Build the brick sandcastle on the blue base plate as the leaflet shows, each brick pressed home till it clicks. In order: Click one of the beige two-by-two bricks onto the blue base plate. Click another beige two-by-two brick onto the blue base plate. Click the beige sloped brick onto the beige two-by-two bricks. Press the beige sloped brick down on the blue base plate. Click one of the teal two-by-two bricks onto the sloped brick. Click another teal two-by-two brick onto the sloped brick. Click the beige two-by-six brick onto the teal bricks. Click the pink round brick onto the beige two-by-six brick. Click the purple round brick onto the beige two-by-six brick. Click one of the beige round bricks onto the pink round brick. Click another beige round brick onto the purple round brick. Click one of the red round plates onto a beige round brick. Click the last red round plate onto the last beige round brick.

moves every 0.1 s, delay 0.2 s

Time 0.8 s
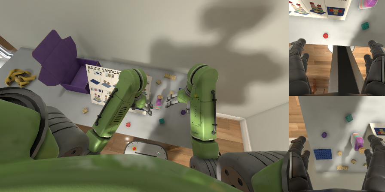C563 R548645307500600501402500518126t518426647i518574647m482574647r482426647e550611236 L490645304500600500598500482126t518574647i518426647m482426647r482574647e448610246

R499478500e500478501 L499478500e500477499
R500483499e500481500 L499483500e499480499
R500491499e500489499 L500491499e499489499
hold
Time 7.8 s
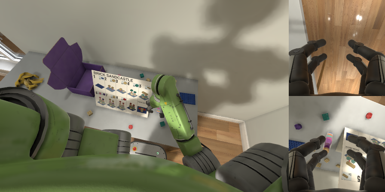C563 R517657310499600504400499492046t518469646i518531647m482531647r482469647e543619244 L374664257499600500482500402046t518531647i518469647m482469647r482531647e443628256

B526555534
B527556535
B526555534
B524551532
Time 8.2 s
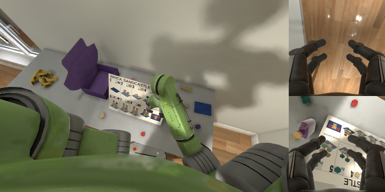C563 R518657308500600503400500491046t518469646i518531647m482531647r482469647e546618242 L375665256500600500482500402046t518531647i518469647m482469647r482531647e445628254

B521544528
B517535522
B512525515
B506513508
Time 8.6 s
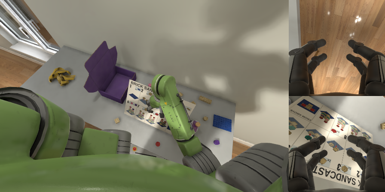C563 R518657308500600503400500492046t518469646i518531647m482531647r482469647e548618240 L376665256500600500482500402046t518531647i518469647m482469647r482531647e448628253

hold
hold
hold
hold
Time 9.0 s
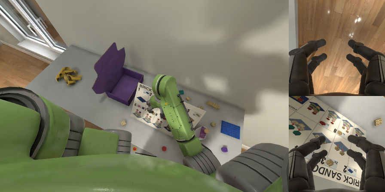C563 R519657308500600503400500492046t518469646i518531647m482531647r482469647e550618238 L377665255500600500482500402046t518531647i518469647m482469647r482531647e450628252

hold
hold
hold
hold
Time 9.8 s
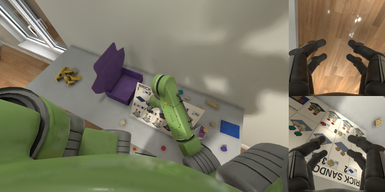C563 R518657309500600503400500492046t518469646i518531647m482531647r482469647e548618240 L376665256500600500482500402046t518531647i518469647m482469647r482531647e448628253

R466510500500497500500
R456514500500496500500
R451515499500495500500
R450515498499494501500
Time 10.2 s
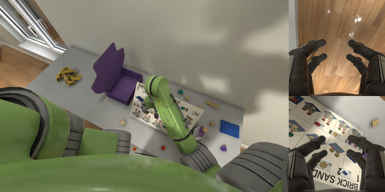C563 R507661309500600503401501489046t518469646i518531647m482531647r482469647e544621245 L375665256500600500482500402046t518531647i518469647m482469647r482531647e448628253

R451515498499492501500
R451515498500490502500
R451515498500490502500
R451516498500490501500
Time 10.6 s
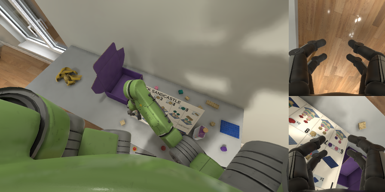C563 R486668308501600502402501479046t518469646i518531647m482531647r482469647e534624253 L375665256500600500482500402046t518531647i518469647m482469647r482531647e448628253

R457516499500491501500
R463519499500492502500
R474530498499493502500
R482541499500494501500
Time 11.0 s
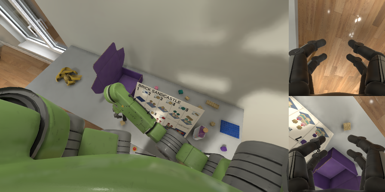C563 R467675308501600501406501466046t518469646i518531647m482531647r482469647e523624258 L376665256500600500482500402046t518531647i518469647m482469647r482531647e448628253

R490544499500496501500
R496540499500497502500
R500531499
R501520500501499501500
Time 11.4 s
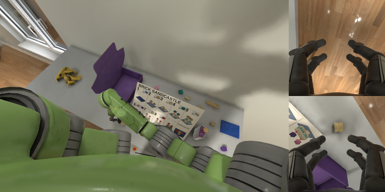C563 R459692308501600499409501459046t518469646i518531647m482531647r482469647e519628260 L376665256500600500482500402046t518531647i518469647m482469647r482531647e448628253

R501509500
hold
hold
hold
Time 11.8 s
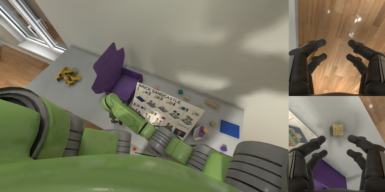C563 R459699308500600500409500458046t518469646i518531647m482531647r482469647e519629260 L376665256500600500482500402046t518531647i518469647m482469647r482531647e448628253

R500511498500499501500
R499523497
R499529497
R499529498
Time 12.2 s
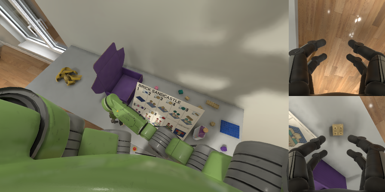C563 R459702307500600500410500457046t518469646i518531647m482531647r482469647e519630260 L376665256500600500482500402046t518531647i518469647m482469647r482531647e448628253

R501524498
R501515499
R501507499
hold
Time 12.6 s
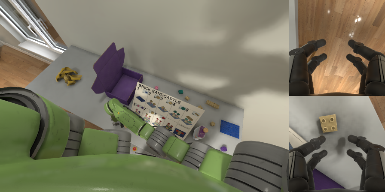C563 R458713307500600500410500457046t518469646i518531647m482531647r482469647e517631261 L376665256500600500482500402046t518531647i518469647m482469647r482531647e449628253

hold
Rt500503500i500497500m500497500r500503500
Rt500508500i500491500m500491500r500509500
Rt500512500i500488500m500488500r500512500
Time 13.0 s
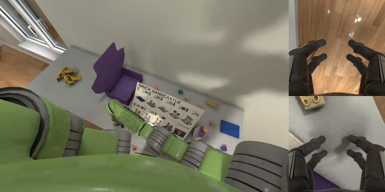C563 R458715307500600500410500457046t518469646i518531647m482531647r482469647e517631261 L376665256500600500482500402046t518531647i518469647m482469647r482531647e448628253

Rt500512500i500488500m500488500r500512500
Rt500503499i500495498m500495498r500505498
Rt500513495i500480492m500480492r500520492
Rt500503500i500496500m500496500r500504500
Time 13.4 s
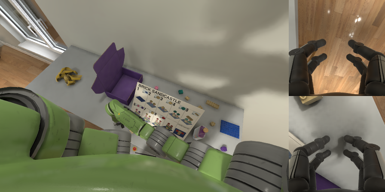C563 R458715307500600500410499457021t518482647i518519647m482519647r482481647e517631261 L376665256500600500482500402046t518531647i518469647m482469647r482531647e448628253

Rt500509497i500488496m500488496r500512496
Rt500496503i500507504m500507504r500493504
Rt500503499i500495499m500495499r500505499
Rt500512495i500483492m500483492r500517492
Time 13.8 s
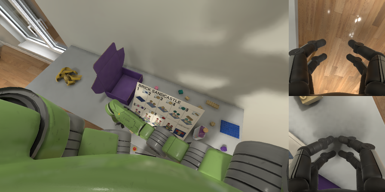C563 R458715307499600500410499457003t518489644i518508643m482508643r482492643e517631261 L376665256500600500482500402046t518531647i518469647m482469647r482531647e448628253

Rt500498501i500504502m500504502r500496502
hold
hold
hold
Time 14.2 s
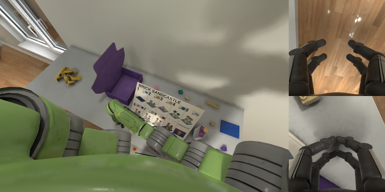C563 R458715307500600500410499457005t518488645i518510645m482510645r482490645e517631261 L376665256500600500482500402046t518531647i518469647m482469647r482531647e448628253

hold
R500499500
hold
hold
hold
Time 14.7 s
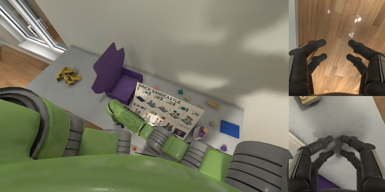C563 R458715307500600500410499457013t518485646i518514647m482514647r482486647e517631261 L376665256500600500482500402046t518531647i518469647m482469647r482531647e448628253

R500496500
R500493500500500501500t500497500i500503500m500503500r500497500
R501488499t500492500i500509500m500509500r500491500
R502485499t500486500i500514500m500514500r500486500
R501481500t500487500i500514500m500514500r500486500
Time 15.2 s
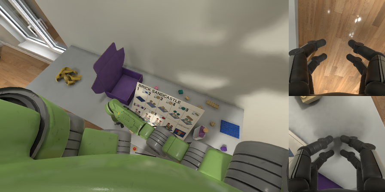C563 R458713307499600500410499457016t518484646i518516647m482516647r482484647e518631261 L376665256500600500482500402046t518531647i518469647m482469647r482531647e448628253

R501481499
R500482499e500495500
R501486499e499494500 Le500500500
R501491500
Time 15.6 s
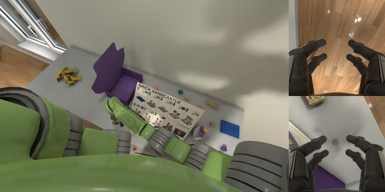C563 R458705307498600500410499457044t518470646i518530647m482530647r482470647e519630260 L376665256500600500482500402046t518531647i518469647m482469647r482531647e448628253

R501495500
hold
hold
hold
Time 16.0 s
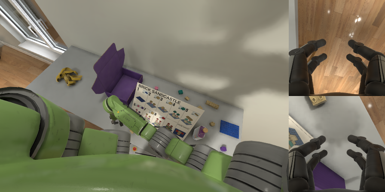C563 R458703307499600500410499457045t518469646i518531647m482531647r482469647e519630260 L376666256500600500482500402046t518531647i518469647m482469647r482531647e448629253

R504490496499499499500
R509481492497497498500
R520480482495492497500
R531485472495487496500
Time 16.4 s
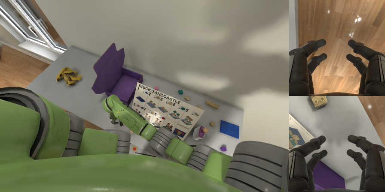C563 R460699306500600498411499455045t518469646i518531647m482531647r482469647e520630259 L376666256500600500482500402046t518531647i518469647m482469647r482531647e449629253

R535495467499483499500
R532506469504483502500
R522513478505488502500
R511513488502493501500
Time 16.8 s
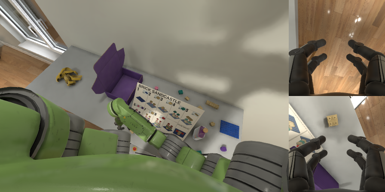C563 R472696294501600498422500437045t518469646i518531647m482531647r482469647e533633249 L376666256500600500482500402046t518531647i518469647m482469647r482531647e448629253

R504509496
R501504499500499500500
R501500500
hold
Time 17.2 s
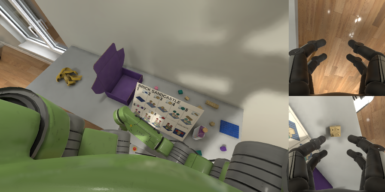C563 R475700291500600500427500432045t518469646i518531647m482531647r482469647e537635246 L376666256500600500482500402046t518531647i518469647m482469647r482531647e448629253

R502501499
R502511500
R502521502500499500500
R502528502500498501500
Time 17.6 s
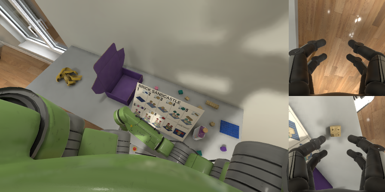C563 R475702291500600500427500432045t518469646i518531647m482531647r482469647e537635246 L376666256500600500482500402046t518531647i518469647m482469647r482531647e448629253

R501529501
R502524500
R502515500
R501507499
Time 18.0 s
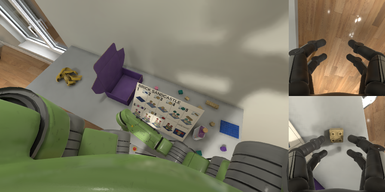C563 R476714292500600499428500431045t518469646i518531647m482531647r482469647e536638246 L376666256500600500482500402046t518531647i518469647m482469647r482531647e448629253

hold
R501500499
Rt500502500i500497500m500497500r500503500
Rt500508500i500491500m500491500r500509500
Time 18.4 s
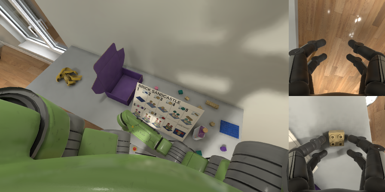C563 R475715292500600500428500431045t518469646i518531647m482531647r482469647e536638246 L376666256500600500482500402046t518531647i518469647m482469647r482531647e448629253

Rt500512500i500488500m500488500r500512500
Rt500512500i500488500m500488500r500512500
Rt500503500i500495499m500495499r500505499
Rt500513495i500478491m500480492r500520492
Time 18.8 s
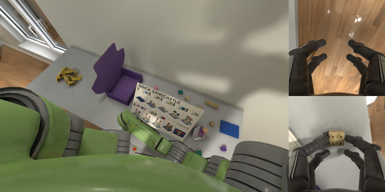C563 R476715292500600500428500431028t518478647i518523647m482520647r482479647e536638246 L376666256500600500482500402046t518531647i518469647m482469647r482531647e448629253

Rt500525487i500462479m500467481r500533481
Rt500532482i500455472m500462475r500538475
Ri500457473m500474482r500526482
Rt500533483i500454472m500472482r500528482
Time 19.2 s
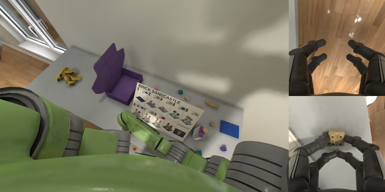C563 R476715292500600500428500431025t518480646i518521646m482505640r482495640e536638246 L376666256500600500482500402046t518531647i518469647m482469647r482531647e448629253

hold
hold
R501489500
R502477500
R507464503501502500500
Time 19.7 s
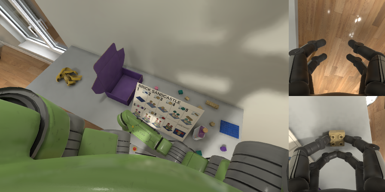C563 R476715292500600500428500431024t518481646i518521646m482505641r482495641e536638246 L376666256500600500482500402046t518531647i518469647m482469647r482531647e448629253

R514456506501503501500
R519451509502503502500
R523452511503503502500
R526453513503504502500
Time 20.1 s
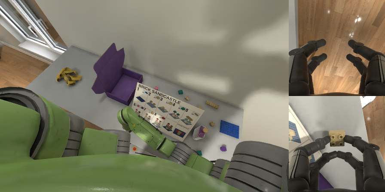C563 R479699294498600501426499433024t518481646i518521646m482505641r482495641e541635243 L376666256500600500482500402046t518531647i518469647m482469647r482531647e448629253

R528454514504505503500
R529455514505506503500
R530456514505507503500
R530457516505509503500
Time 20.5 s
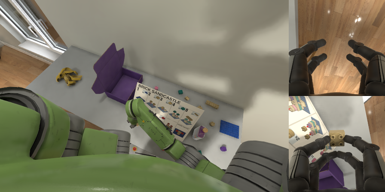C563 R490679299493599508422499437024t518481646i518521646m482505641r482495641e547632239 L375666256500600500482500402046t518531647i518469647m482469647r482531647e448629253

R531458517505510502500
R533459518504510502500
R534460519504510501500
R534462521503511500500
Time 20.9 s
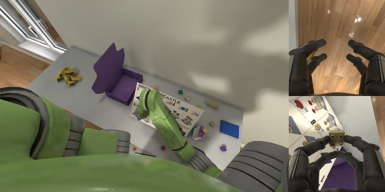C563 R503661306490598516415499448024t518481646i518521646m482505641r482495641e549627237 L375666256500600500482500402046t518531647i518469647m482469647r482531647e448629253

R535464523501512500500
R537468525500513500500
R539472528499513499500
R539479532498512498500
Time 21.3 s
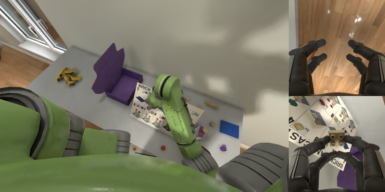C563 R517645316491597521407499462024t518481646i518521646m482505641r482495641e548620241 L375666256500600500482500402046t518531647i518469647m482469647r482531647e448629253

R539488535497512498500
R539502535496512498500
R539515533495511498500
R539525529494509498500
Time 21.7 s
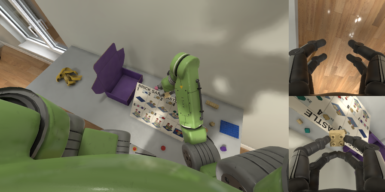C563 R534638329495598518402499480024t518481646i518521646m482505641r482495641e548613254 L375666256500600500482500402046t518531647i518469647m482469647r482531647e448629253

R539531524494509499500e508503524 Le500501500
R538535519495508499500e509506520
R536538516495507499500e510509518
R535540514496506499500
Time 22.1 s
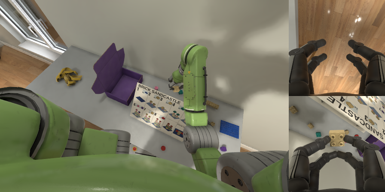C563 R550649340499600508400499493024t518481646i518521646m482505641r482495641e551614264 L375666256500600500482500402046t518531647i518469647m482469647r482531647e448629253

R534540513497505499500
R530539511498504500500
R524536509499503500500
R516528505500502499500
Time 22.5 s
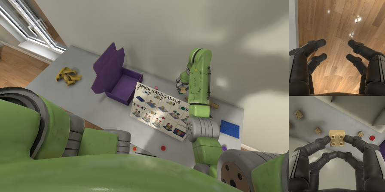C563 R565665347500600501400500502024t518481646i518521646m482505641r482495641e555618272 L375665256500600500482500402046t518531647i518469647m482469647r482531647e448628253

R508519502
R502510500
R500503499
hold
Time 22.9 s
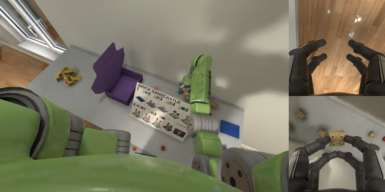C563 R570675349500600499400500504024t518481646i518521646m482505641r482495641e557621273 L375665256500600500482500402046t518531647i518469647m482469647r482531647e447628253

R500500499
B501499499
B505494490
B513483473
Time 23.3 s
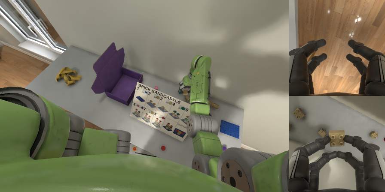C563 R570676349500600500400500504024t518481646i518521646m482505641r482495641e557621273 L375665256500600500482500402046t518531647i518469647m482469647r482531647e448628253

B521472455
B526463443
B528460439
B527462442
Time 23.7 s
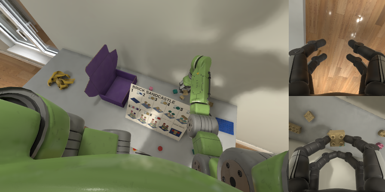C563 R572675349501600500400501504024t518481646i518521646m482505641r482495641e564621275 L377666257501600500482500402046t518531647i518469647m482469647r482531647e455628257

B522470453
L494502495 B514481470
hold
hold
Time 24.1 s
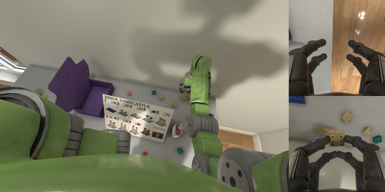C564 R568677347499600500400499504024t518481646i518521646m482505641r482495641e554621270 L374664254499600499482499402046t518531647i518469647m482469647r482531647e444628251

hold
hold
hold
hold
